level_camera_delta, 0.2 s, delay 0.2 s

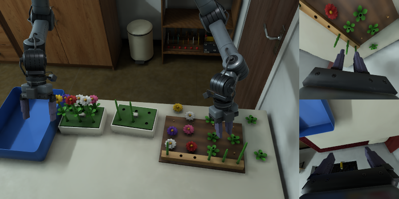R -445 746 574, -7 82 -57, 99 0 -12, 94. L 244 847 548, 12 94 -32, 94 0 35, 30. Base. Camera 1787, -4 76 65, 100 5 0

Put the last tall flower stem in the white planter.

R500500500 L553508475500492499500
